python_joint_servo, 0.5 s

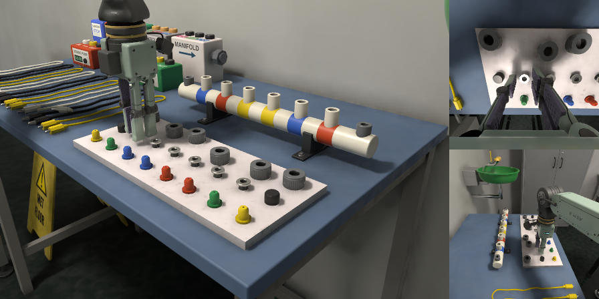R joints -65 107 78 127 70 89 -66, 591 -13 837, 0 0 -100, 3 -100 0, 30. Torso joints 549. Base. Camera 252 -593 1099, 62 66 -43, 72 -69 -2
arm.servo_j([-1.130, 1.859, 1.366, 2.221, 1.219, 1.558, -1.146])
arm.gripper.move(0.030)
torso.move(0.549)
base.move(0.000, 0.000, 0.000)

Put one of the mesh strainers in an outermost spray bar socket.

arm.gripper.move(0.015)
